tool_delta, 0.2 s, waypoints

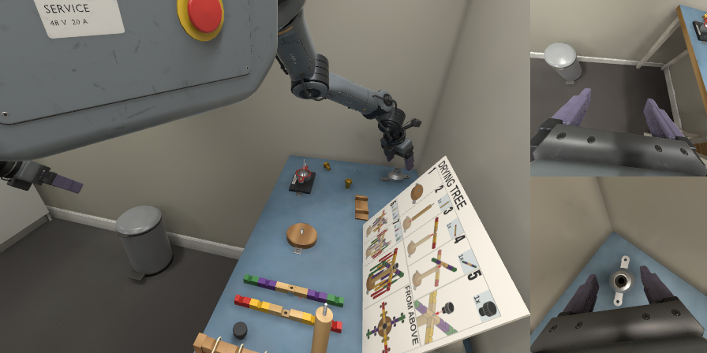R 494 511 902, 43 87 24, 50 -1 -87, 74. L -564 407 633, 37 77 52, 87 -11 -47, 94. Camera 587, -1 53 85, 100 3 0

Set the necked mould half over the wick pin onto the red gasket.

R501502502500500501500 L500500500
